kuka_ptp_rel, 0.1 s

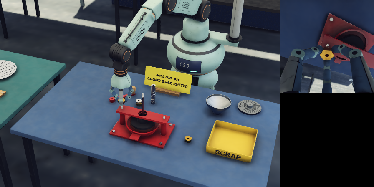R joints 15 54 60 1 61 -98, 624 -172 929, -1 0 -100, 14 99 0, 27, tips 0 -21 146, 19 10 146, -19 10 146. Torso joints 308. Base. Camera 2041 475 2047, -77 -30 -57, -36 93 0

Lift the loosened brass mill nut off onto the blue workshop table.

PTP_REL {A1 0.47, A2 -0.40, A3 -0.02, A4 0.06, A5 0.41, A6 0.48}
GRIP(12.4)
